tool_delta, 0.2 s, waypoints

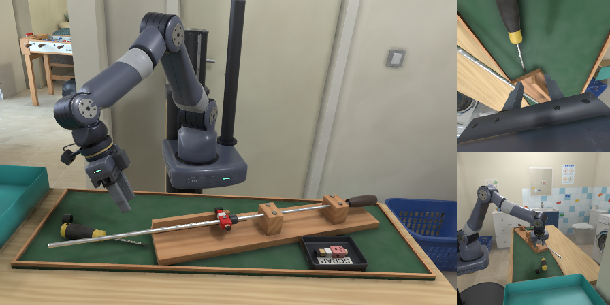R -196 445 665, 42 91 -4, -7 7 99, 46. Base. Camera 1332, 3 42 91, 100 -8 0

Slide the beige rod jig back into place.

R399508537491533481500 B500500500
